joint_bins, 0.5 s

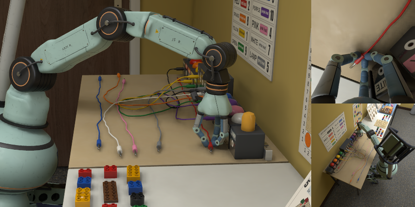R joints 57 45 52 10 77 -40, 366 -535 753, -4 1 -100, 95 -32 -4, 7, tips 0 -14 145, 8 7 143, -4 7 142. Torso joints 26. Base. Camera -371 -1710 1292, 41 86 -29, 90 -43 1

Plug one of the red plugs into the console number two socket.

129 94 165 130 124 97 10 128 124 133 136 130 137 118 130 136 128 128 128 128
